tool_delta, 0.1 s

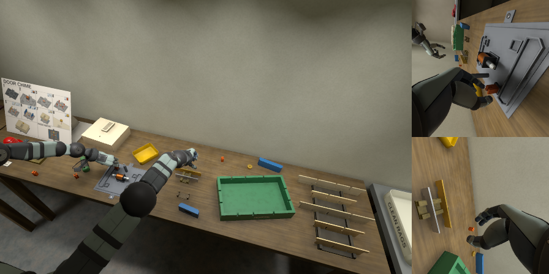R -15 824 611, 46 89 4, -8 0 100, 34, tips 13 16 104, 20 62 106, 6 63 105, -8 34 55. L -429 923 661, 14 88 45, -96 1 27, 12, tips 13 -22 105, 13 -57 106, 5 -36 62, -8 -34 55. Base. Camera 972, 3 72 69, 100 -5 0

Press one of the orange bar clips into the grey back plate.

R500500500500500500499t500500500i500500500m500500500r500500500 L500511499500500500501t500500500i500500500m500500500r500500500
